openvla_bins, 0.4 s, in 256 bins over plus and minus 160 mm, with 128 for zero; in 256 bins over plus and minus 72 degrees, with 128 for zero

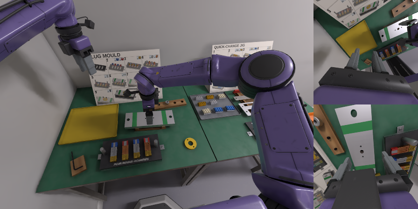R -39 45 625, 0 67 74, 12 73 -67, 94. L -269 -138 493, 0 66 75, 86 38 -34, 38. Base. Camera 596, 0 -67 -74

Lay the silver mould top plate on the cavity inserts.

127 137 140 128 128 128 255 128 128 128 128 128 128 102 128 128 128
